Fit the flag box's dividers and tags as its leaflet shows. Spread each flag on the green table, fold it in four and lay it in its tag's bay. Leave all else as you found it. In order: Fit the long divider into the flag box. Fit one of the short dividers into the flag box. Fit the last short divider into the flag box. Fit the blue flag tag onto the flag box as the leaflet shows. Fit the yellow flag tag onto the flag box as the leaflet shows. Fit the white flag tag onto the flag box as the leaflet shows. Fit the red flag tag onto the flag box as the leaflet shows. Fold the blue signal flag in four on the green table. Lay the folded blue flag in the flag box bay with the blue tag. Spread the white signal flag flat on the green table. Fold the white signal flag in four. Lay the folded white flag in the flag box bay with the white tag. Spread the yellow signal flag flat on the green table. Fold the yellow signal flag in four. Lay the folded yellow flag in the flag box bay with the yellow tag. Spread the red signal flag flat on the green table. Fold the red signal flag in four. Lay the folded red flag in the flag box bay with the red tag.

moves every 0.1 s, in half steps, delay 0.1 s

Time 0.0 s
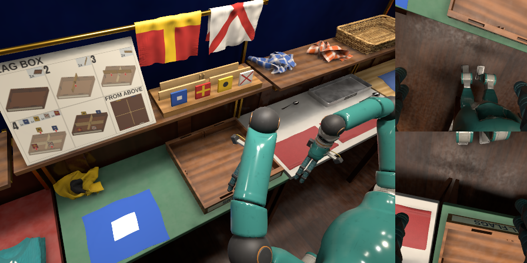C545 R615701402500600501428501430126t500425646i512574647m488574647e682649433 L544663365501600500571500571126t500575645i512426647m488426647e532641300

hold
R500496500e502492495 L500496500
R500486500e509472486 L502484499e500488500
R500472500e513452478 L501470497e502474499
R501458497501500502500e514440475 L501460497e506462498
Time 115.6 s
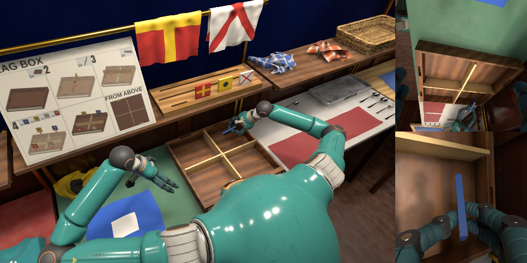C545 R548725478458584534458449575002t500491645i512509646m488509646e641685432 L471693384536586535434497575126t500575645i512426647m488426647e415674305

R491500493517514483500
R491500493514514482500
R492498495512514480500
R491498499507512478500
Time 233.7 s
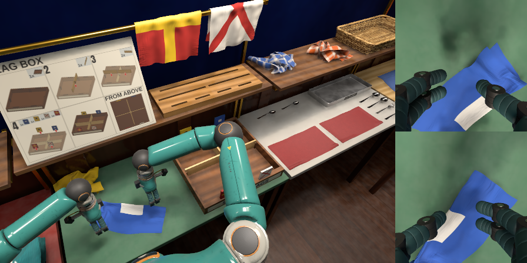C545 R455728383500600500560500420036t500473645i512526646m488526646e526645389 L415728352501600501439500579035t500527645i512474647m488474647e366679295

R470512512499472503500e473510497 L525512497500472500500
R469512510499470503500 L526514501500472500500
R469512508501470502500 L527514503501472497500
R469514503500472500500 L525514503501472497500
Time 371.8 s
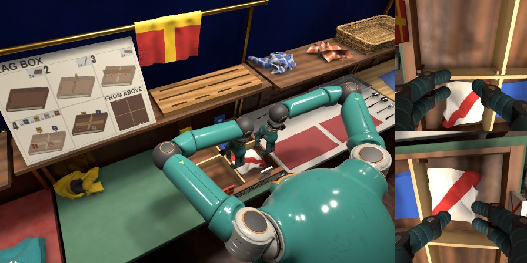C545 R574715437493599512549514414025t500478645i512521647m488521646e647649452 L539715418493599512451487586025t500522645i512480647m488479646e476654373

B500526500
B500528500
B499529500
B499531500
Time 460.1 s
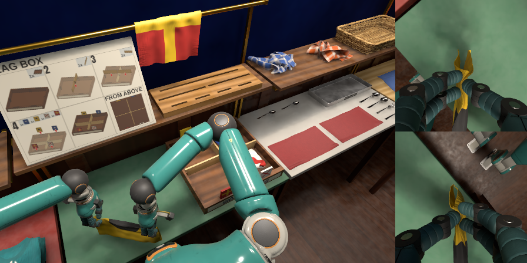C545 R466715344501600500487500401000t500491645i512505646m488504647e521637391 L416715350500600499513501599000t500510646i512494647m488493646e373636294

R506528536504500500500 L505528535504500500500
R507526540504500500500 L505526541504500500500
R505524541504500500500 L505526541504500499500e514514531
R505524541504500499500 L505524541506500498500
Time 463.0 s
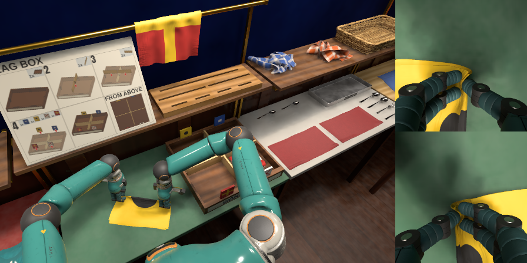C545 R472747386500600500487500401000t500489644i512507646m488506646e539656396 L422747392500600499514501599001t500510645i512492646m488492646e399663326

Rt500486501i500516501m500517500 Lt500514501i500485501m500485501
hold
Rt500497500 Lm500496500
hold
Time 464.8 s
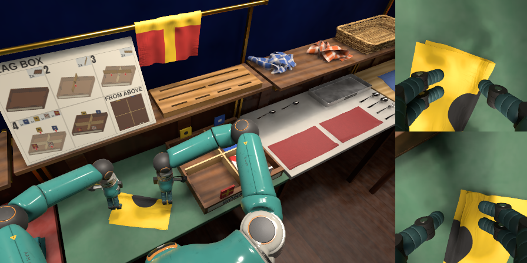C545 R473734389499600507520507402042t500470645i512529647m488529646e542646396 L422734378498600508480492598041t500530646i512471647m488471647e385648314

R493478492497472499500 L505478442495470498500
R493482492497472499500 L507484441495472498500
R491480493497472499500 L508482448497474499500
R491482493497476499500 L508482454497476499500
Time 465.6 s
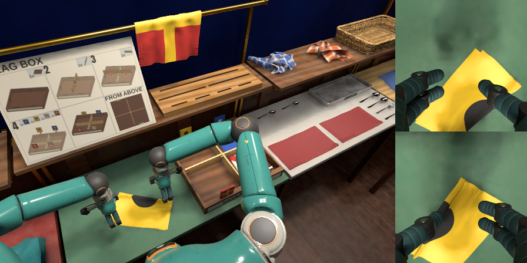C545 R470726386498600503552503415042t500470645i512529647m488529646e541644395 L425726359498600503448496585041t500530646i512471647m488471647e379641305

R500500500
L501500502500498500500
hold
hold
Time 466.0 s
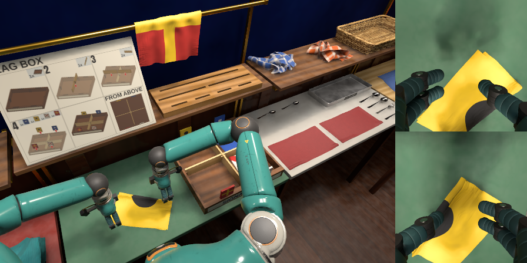C545 R470726386499600503552503415042t500470645i512529647m488529646e541644395 L425726358498600503447496585041t500530646i512471647m488471647e379640305

R493504505498494501500i500499500 L506504500499494498500t500499500i500501500m500501500
R485508510498486501500t500504499i500496499m500498499 L514506497499486498500
R477510513500478500500t500499500i500499500m500501500 L520510497499480498500
R473512515500474500500t500500501m500500501e474506499 L523512498499476498500
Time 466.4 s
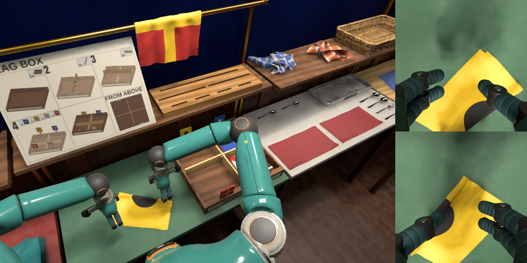C545 R467727387498600502558502419039t500472645i512527646m488528646e538645395 L427727358498600503441497581040t500529646i512472647m488472647e380641307

R472514515497472499500t500499501m500500501 L526514501499472498500
R471514513497470499500 L527514503499470498500
R470512512498470501500 L527514504499470498500
R472514511500470500500 L526514505499470496500e516504519
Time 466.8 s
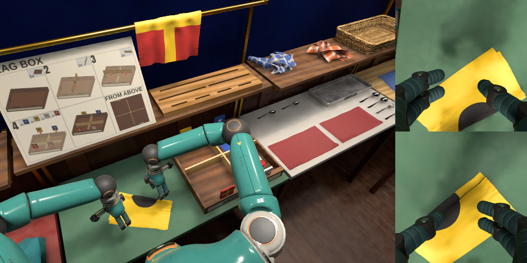C545 R461730390499600500574501433040t500471646i512528647m488528647e532648395 L432730358499600502426498567040t500529646i512472647m488472647e383643311

R471514507500470500500 L524514508499470496500
R472514505499470498500 L523514510499470498500
R474514504497470499500 L524514512499470498500
R475514501498470501500 L523514515500470496500
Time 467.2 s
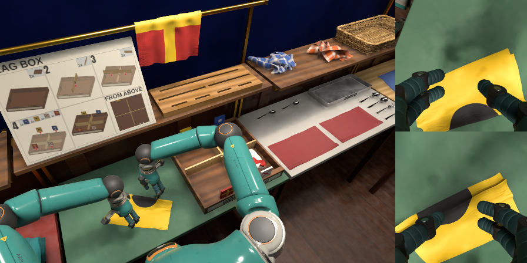C545 R455733391500600498587499451040t500471646i512528647m488528647e526652394 L438733360500600501413500548040t500529646i512472647m488472647e386644315

R476516499500470500500 L519516516500468496500
R477518496500470500500e471510492 L519518516499470498500
R478524493500470500500 L519522516500470500500
R481530490500470500500 L518530514500470500500
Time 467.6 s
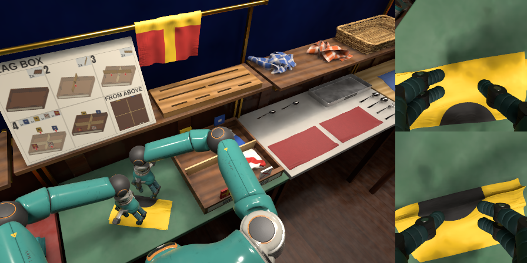C545 R450737391501600497596498472040t500471646i512528647m488528647e520655393 L442737363502600501404501527040t500529646i512472647m488472647e390648319

R487538488500476500500 L513538512500476500500
R490538491500482500500 L508538510502482499500
R494534496500490500500 L505534507502490499500e510518509
R499528496500496500500 L501530502e507514508
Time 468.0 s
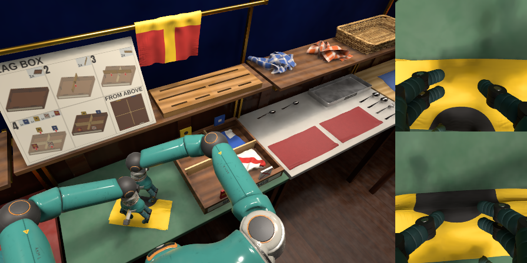C545 R447745389502600497599498489040t500471646i512528647m488528647e516661391 L445744366501600502401501511040t500529646i512472647m488472647e393653322

R500518500 L501518502
hold
L500498500500500500500
Ri500501500
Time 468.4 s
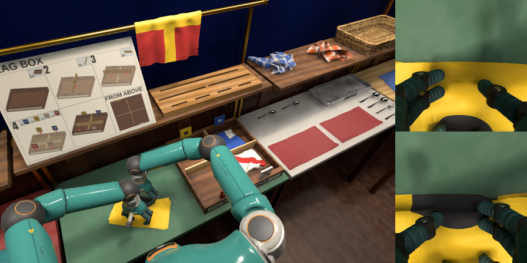C545 R447748389502600497599498490040t500471646i512527647m488528647e516662391 L445748366501600502401501510040t500529646i512472647m488472647e393654322

hold
hold
L500502500
R500504500i500501500 L500504500
R500506500 L500506500
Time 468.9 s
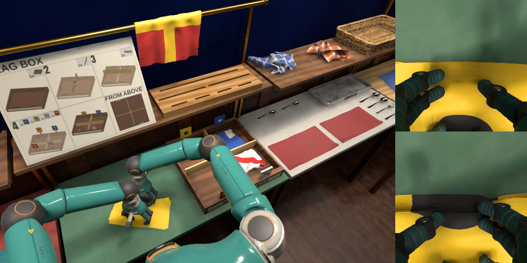C545 R447748389502600497599498489040t500471646i512528646m488528647e516662391 L445748366501600502401501510040t500529646i512472647m488472647e393654322

R500506500 L500506500
R500506500 L500506500
L500506500
L500508500
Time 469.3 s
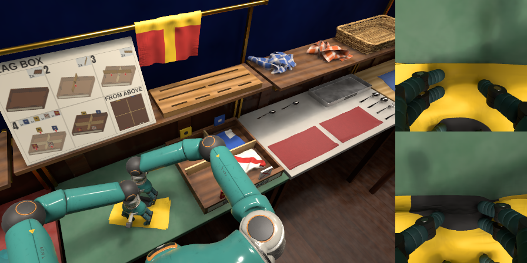C545 R447749389502600497599498490040t500471646i512528646m488528647e516663391 L445749366501600502401501510040t500529646i512472647m488472647e393655322

R502504499
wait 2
R500504500500500500500 L498506501
Li500499500
hold
Rt500500499i500501501
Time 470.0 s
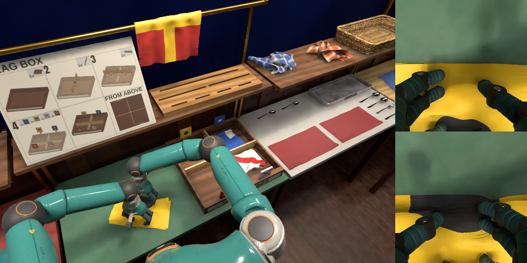C545 R447749389502600498599498490040t500471645i512528646m488528647e516663391 L445749366501600502401501510040t500529646i512472646m488472647e393655322

L500504500
hold
hold
R500506500t500500501
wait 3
Rt500504500i500497501m500496500 Lt500496500i500504500m500504500
Rt500505500i500495500m500495500 L500506500t500495500m500505500
R500504500t500505500m500495500 Lt500495500i500505500m500505500
Rt500505500i500495500m500495500 Lt500495500i500504500m500505500
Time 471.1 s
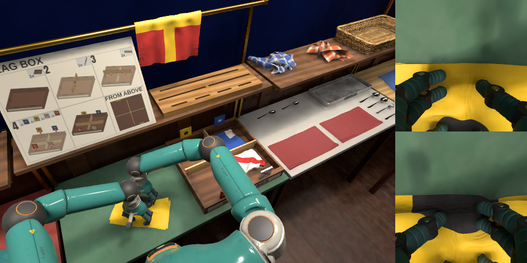C545 R447749389502600498599498489033t500475646i512525646m488524647e516663391 L445749366501600502401501510032t500525646i512475646m488476647e394655322

Rt500505500i500495500m500495500 Lt500495500i500504500m500505500
R501506502t500505500i500495500m500495500 Lt500495500i500504500m500505500
Rt500505500i500495500m500494500 Lt500495500i500504500m500505500
Rt500505500i500496500m500494500 Lt500495500i500504501m500505500
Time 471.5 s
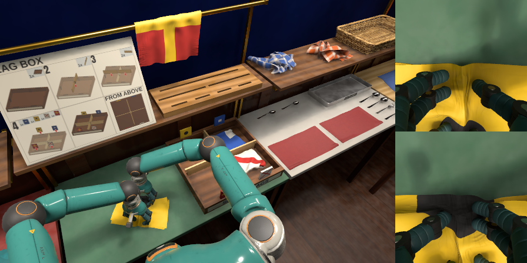C545 R447749389502600498599498490022t500480646i512520646m488519647e516663391 L445749366501600502401501510023t500520646i512479646m488481647e394655322

Rt500505500i500496500m500494500 Lt500495500i500504501m500505500
R500504500t500505500i500496501m500494500 Lt500495500i500504500m500505500
R500506500t500505500i500496501m500494500 Lt500495500i500505500m500506500
Rt500505500i500496500m500494500 Lt500495500i500505500m500506500
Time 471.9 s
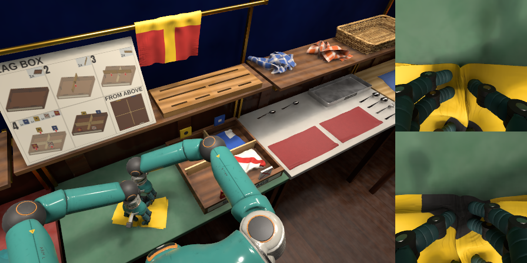C545 R447749389502600498599498490011t500486646i512515647m488513647e516663391 L445749366501600502401501510014t500515646i512483646m488486647e394655322

Rt500505500i500495500m500494500 Lt500494500i500505500m500506500
Rt500506500i500495500m500494500 Lt500494500i500505500m500506500
R500506500t500506499i500495500m500493499 Lt500494499i500505500m500506499
Rt500504499i500495500m500498499 Lt500494499i500505500m500507499
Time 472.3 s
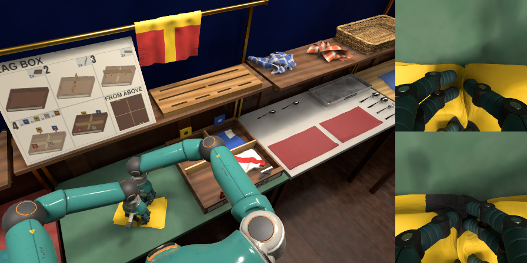C545 R447749389501600498599498490004t500489646i512511647m488509648e516663391 L445749366501600502401501510004t500511646i512487647m488491647e393655322

R501506502t500501499i500494500 Lt500499499i500505500m500507499
L496506500t500497499i500502500m500503499
Rt500506498i500497499m500495499 Lt500493497i500504498m500505497
R498504501t500510496i500496497m500493497 Lt500489496i500506497m500507496
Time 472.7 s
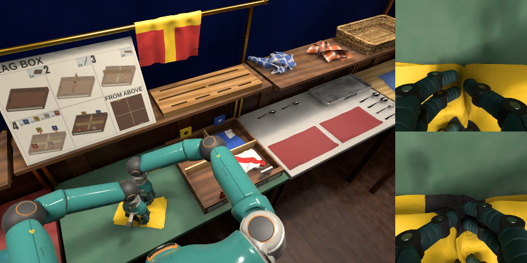C545 R447749389502600498599498489003t500488646i512508647m488509647e516663391 L445748366502600502401501510002t500510646i512488647m488492647e393655322

Rt500512496i500494497m500491497 Li500507497m500508496
Rt500511495 Lt500491496
R501506502
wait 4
L499508498
hold
hold
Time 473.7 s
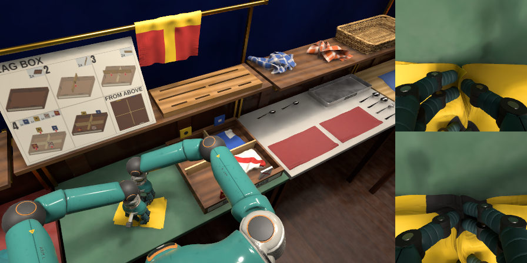C545 R447749389501600497599498490002t500490646i512509647m488508647e516663391 L445748366502600502401501510001t500508645i512488646m488492647e393655322

hold
L497506499
hold
hold
L497508499
hold
hold
L497506499
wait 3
L497508499
hold
hold
R502492499 L499492496
R503476497 L499476496
R502456495501502502500 L500458496
R505444492501504504500 L504448494499502503500
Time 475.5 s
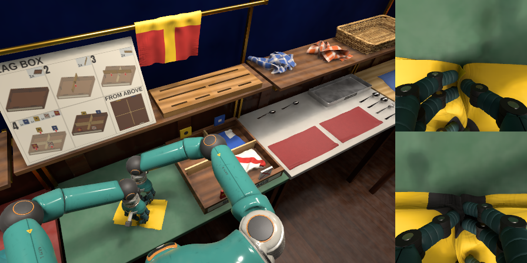C545 R448744388501600498599499489001t500490646i512509647m488508647e518660392 L445744366501600502401501510000t500508645i512489646m488492647e392652322

R510442487502508506500 L505442490500508506500
R513442484500512506500e528458506 L503442486501514508500e504452494
R514440482501516508500 L502442484501516508500
R514440482501518508500 L502442484501518508500
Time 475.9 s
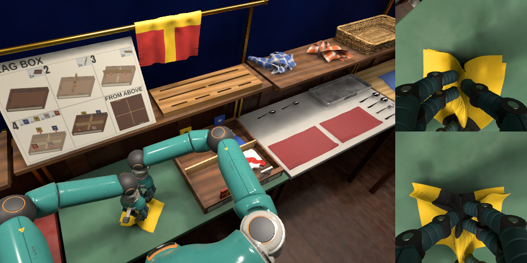C545 R450731385496600500598504481001t500490646i512509647m488508647e524651394 L445731363496600503402496519000t500508645i512489646m488492647e393642320

R515444479501518508500 L502444484501518508500
R514444482501518508500 L501444487502518510500
R513454484503520507500 L499454487502520510500
R514464486503522507500 L497464493502524510500
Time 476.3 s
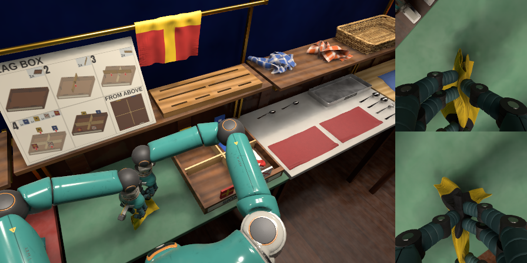C545 R453719381489599503594511467001t500490646i512509647m488508647e531644394 L445719360490599505406489533000t500508645i512489646m488492647e393634318

R512472487504526509500e523474500 L494472496504526509500
R510480487504528511500t500510496e521476498 L495478498504526511500e504474494
R511482489504528511500 L493482498504528511500e504476494
R513482489504528509500 L493482498506528510500
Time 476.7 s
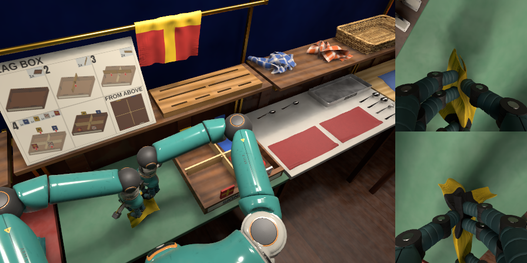C545 R455714379482598509584520450001t500490646i512509647m488507647e536639394 L444714360484598511416481550000t500508645i512489646m488492647e394629317

R512482487505528509500 L494482500506528510500
R509480486507528508500 L492480501508528510500
R509482486507528508500 L494480500508528510500
R509482486507528508500 L494480500508528510500
